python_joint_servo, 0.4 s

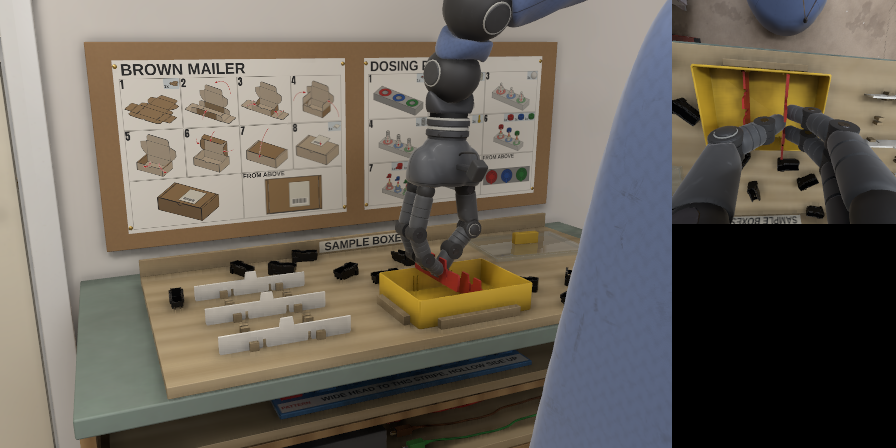R joints 132 29 -118 126 -61 25 99, 594 -69 89, 0 6 -100, 6 100 6, 0, tips 0 -9 175, 15 10 177, -15 10 177. Torso joints 482. Base. Camera -125 426 364, 88 -41 -25, -42 -91 -1
arm.servo_j([2.297, 0.508, -2.061, 2.196, -1.057, 0.441, 1.724])
arm.gripper.move(0.000)
arm.move_thumb(0.000, -0.009, 0.175)
arm.move_index(0.015, 0.010, 0.177)
arm.move_middle(-0.015, 0.010, 0.177)
torso.move(0.482)
base.move(0.000, 0.000, 0.000)

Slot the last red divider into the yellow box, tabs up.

arm.servo_j([2.282, 0.507, -2.064, 2.200, -1.054, 0.423, 1.725])
arm.move_thumb(0.000, 0.015, 0.162)
arm.move_index(0.015, -0.010, 0.168)
arm.move_middle(-0.015, -0.008, 0.169)
